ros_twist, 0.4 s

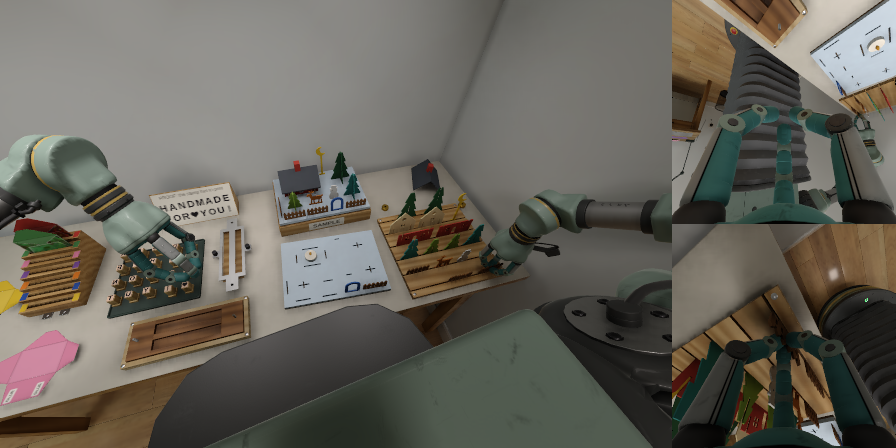R 269 -564 31, 0 0 -100, -41 91 -1, 1, tips 0 -8 146, 9 5 146, -6 3 146. L 399 157 244, -43 -36 -83, 86 -44 -25, 14, tips 0 15 147, 13 -7 146, -13 -7 147. Base. Head -20 52. Camera 96 -28 671, 58 -21 -79, -34 -94 0

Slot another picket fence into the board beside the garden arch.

right_twist: {linear: {x: 0.028, y: 0.129, z: 0.115}, angular: {x: 0.02, y: 0.05, z: -0.02}}
right_gripper: {position: 0.024}
right_thumb: {thumb_x: 0.000, thumb_y: 0.026, thumb_z: -0.020}
right_index: {index_x: -0.027, index_y: -0.017, index_z: -0.030}
right_middle: {middle_x: 0.027, middle_y: -0.014, middle_z: -0.031}
left_twist: {linear: {x: 0.000, y: 0.000, z: 0.000}, angular: {x: 0.00, y: 0.00, z: 0.00}}
left_gripper: {position: 0.014}
left_thumb: {thumb_x: 0.000, thumb_y: 0.000, thumb_z: 0.000}
left_index: {index_x: 0.000, index_y: 0.000, index_z: 0.000}
left_middle: {middle_x: 0.000, middle_y: 0.000, middle_z: 0.000}
cmd_vel: {linear: {x: 0.000, y: 0.000}, angular: {z: 0.000}}
head: {pan: 0.00, tilt: 0.00}
